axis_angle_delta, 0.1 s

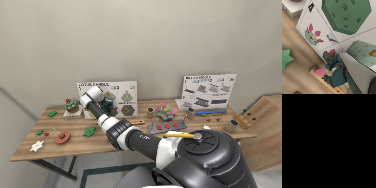R 567 -193 92, -49 6 -87, 74 -50 -45, 19, tips 15 30 124, 23 64 125, 7 63 126, -10 40 66, -21 39 60. Base. Head -42 42. Camera 56 -58 728, 55 -49 -68, -66 -75 0

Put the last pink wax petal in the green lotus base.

position: -0.6 0.4 -2.5; rotation: 0.21 -0.94 -0.27 0.7; gripper: 1.9; thumb: 0.0 0.0 0.0; index: 0.0 0.0 0.0; middle: 0.0 0.0 0.0; ring: 0.0 0.0 0.0; little: 0.0 0.0 0.0
base: 0.0 0.0 0.0
head: 0.2 0.0
